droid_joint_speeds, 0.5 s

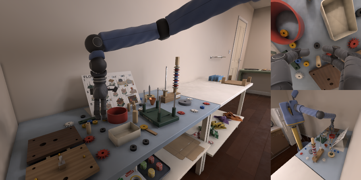R joints 60 70 -76 94 -77 -11 26, 659 -600 83, -1 1 -100, 7 100 1, 34, tips 0 -29 159, 15 27 160, -15 27 160. Torso joints 798. Base. Camera 608 9 376, -19 -95 -25, -98 20 -1

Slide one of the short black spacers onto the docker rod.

[-0.05, -0.07, -0.06, -0.10, 0.11, -0.02, -0.08, 0.78, 0.000, 0.000, 0.000, 0.000, 0.000, 0.000, 0.000, 0.000, 0.000, -0.002, 0.000, 0.000, 0.000]
